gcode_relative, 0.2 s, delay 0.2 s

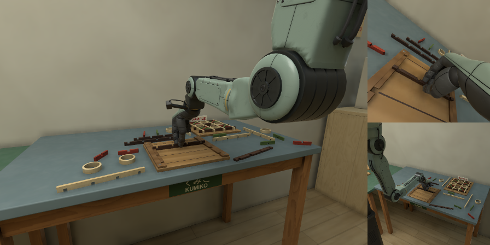R 610 113 34, 4 3 -100, 99 16 4, 4, tips 19 42 148, 31 65 150, 9 66 149, -14 51 71. Base. Camera -103 214 278, 96 -16 -22, -16 -99 0

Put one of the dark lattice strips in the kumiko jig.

G91 G1 X-0.2 Y0.0 Z1.1 A0.0 B0.0 C0.0 S7.8
M100 (thumb) -1.4 -4.6 0.7
M100 (index) 0.1 2.6 0.2
M100 (middle) 0.3 2.9 1.0
